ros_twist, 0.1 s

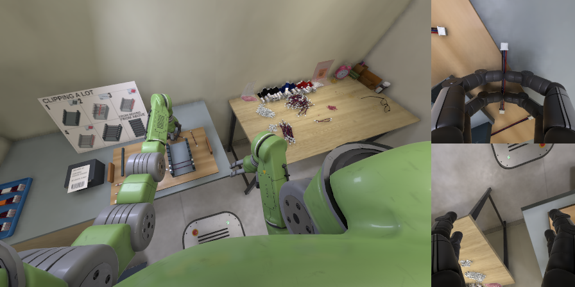R 282 -219 112, 9 -3 -100, 29 96 0, 126, tips 18 -79 144, 18 78 144, -18 78 144, -18 -78 144. L 632 90 13, 0 0 -100, 87 -48 0, 0, tips 18 8 130, 18 -7 131, -18 -7 131, -18 8 130. Base. Camera 100 -18 708, 51 -13 -85, -25 -97 0

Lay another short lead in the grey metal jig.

right_twist: {linear: {x: 0.000, y: 0.000, z: 0.000}, angular: {x: 0.00, y: 0.00, z: 0.00}}
right_gripper: {position: 0.126}
right_thumb: {thumb_x: 0.000, thumb_y: 0.000, thumb_z: 0.000}
right_index: {index_x: 0.000, index_y: 0.000, index_z: 0.000}
right_middle: {middle_x: 0.000, middle_y: 0.000, middle_z: 0.000}
right_ring: {ring_x: 0.000, ring_y: 0.000, ring_z: 0.000}
left_twist: {linear: {x: -0.002, y: 0.001, z: 0.026}, angular: {x: 0.00, y: 0.00, z: 0.68}}
left_gripper: {position: 0.000}
left_thumb: {thumb_x: 0.000, thumb_y: 0.000, thumb_z: 0.000}
left_index: {index_x: 0.000, index_y: 0.000, index_z: 0.000}
left_middle: {middle_x: 0.000, middle_y: 0.000, middle_z: 0.000}
left_ring: {ring_x: 0.000, ring_y: 0.000, ring_z: 0.000}
cmd_vel: {linear: {x: 0.000, y: 0.000}, angular: {z: 0.00}}
